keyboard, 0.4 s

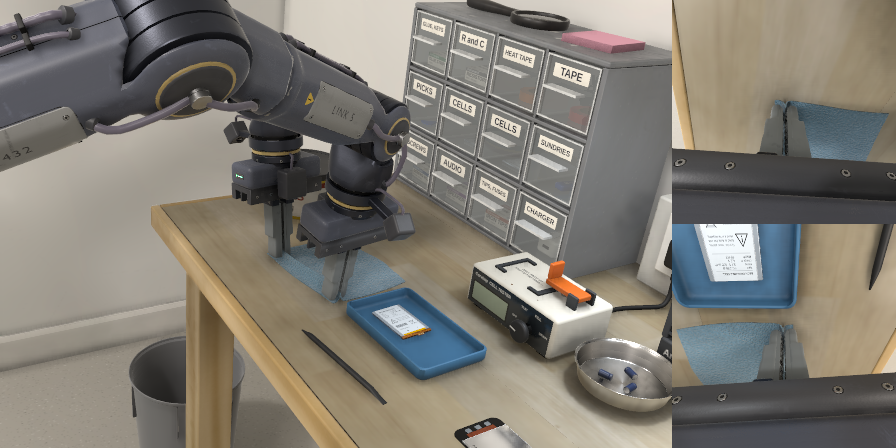R 38 459 804, -8 99 12, -79 1 -61, 3. L -37 459 901, 9 99 -12, 79 0 61, 2. Camera 1234, 4 42 91, 100 -9 0

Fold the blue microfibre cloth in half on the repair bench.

R> a2 r38 s2 j1 z2 L> a2 r38 s2 x2
